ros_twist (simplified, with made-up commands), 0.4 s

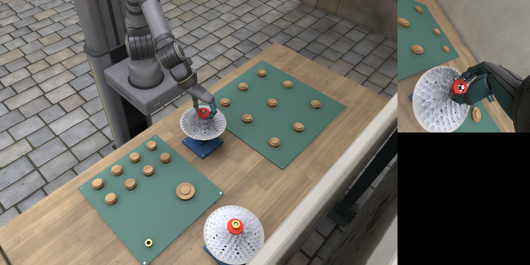R 428 -36 158, 0 0 -100, 97 26 0, 33, tips 13 16 105, 20 61 106, 5 62 105. Base. Camera 915 -551 892, -45 46 -77, 70 71 1

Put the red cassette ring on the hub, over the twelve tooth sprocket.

twist: {linear: {x: 0.000, y: 0.002, z: 0.001}, angular: {x: -0.02, y: 0.00, z: -1.12}}
gripper: {position: 0.018}
thumb: {thumb_x: 0.000, thumb_y: 0.000, thumb_z: 0.000}
index: {index_x: 0.000, index_y: 0.000, index_z: 0.000}
middle: {middle_x: 0.000, middle_y: 0.000, middle_z: 0.000}
cmd_vel: {linear: {x: 0.000, y: 0.000}, angular: {z: 0.000}}
